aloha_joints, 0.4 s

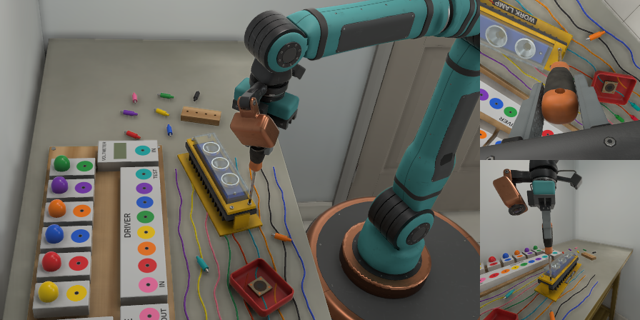R joints -22 -8 97 0 91 -32, 539 193 224, 0 0 -100, -81 59 0, 32. Camera 772 1084 971, -17 -74 -65, -99 13 10
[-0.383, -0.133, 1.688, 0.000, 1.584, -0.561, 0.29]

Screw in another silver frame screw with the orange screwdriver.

[-0.372, -0.127, 1.620, 0.000, 1.648, -0.655, 0.21]
